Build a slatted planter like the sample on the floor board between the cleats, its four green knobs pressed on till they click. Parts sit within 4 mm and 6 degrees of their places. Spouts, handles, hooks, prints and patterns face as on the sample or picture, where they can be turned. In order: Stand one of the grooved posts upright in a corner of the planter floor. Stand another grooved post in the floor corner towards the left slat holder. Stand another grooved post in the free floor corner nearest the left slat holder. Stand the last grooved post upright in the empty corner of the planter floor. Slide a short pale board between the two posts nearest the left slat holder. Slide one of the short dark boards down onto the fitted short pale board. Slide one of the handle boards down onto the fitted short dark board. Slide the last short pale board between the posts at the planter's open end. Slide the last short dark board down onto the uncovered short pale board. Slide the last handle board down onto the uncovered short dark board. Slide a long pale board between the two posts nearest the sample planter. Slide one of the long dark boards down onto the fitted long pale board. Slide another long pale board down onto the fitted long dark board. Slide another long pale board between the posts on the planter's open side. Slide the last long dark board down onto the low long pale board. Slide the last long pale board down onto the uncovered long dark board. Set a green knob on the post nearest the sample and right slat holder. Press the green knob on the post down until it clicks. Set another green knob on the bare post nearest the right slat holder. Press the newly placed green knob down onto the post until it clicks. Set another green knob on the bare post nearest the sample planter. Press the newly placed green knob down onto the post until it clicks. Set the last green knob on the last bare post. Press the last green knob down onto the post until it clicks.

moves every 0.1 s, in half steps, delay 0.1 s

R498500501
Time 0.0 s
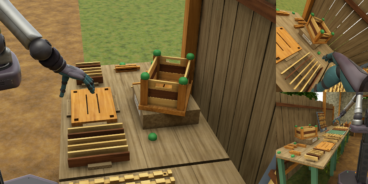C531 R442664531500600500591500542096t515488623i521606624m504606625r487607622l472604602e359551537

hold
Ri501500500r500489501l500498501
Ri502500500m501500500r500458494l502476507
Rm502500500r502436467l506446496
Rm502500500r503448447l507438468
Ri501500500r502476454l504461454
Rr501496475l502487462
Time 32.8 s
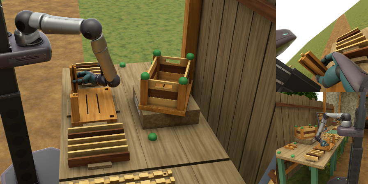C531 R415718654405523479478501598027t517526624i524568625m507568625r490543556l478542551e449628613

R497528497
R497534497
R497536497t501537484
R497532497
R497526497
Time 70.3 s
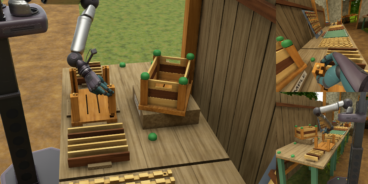C531 R470699592573568507514495401028t514524624i524566625m506567625r490543556l478542551e439614683

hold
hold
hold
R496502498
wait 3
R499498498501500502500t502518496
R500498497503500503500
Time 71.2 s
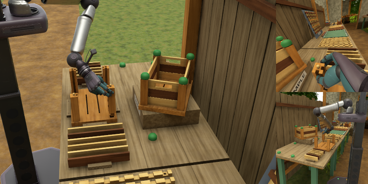C531 R470700592573568507514495401028t515524624i524566625m506567625r490543556l478542551e439615683

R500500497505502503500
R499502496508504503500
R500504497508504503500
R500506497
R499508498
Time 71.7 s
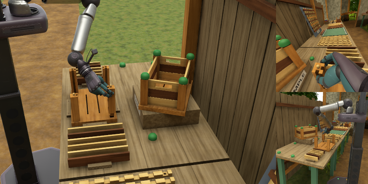C531 R470700592572569509513500401028t515524624i524566625m506567625r490543556l478542551e441612681

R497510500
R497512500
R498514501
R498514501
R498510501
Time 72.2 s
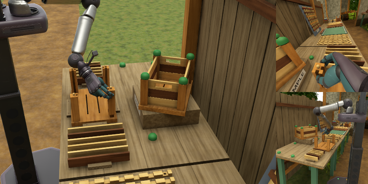C531 R470703592572569509513500401028t515524624i524566625m506567625r490543556l478542551e441614680

R496508501
R497506500
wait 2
Rt502529491i498486496m499485494
Rt503538485i497481493m499481491
R499508498t503538484i497480493
R499512498t503539484i497478492m499479490
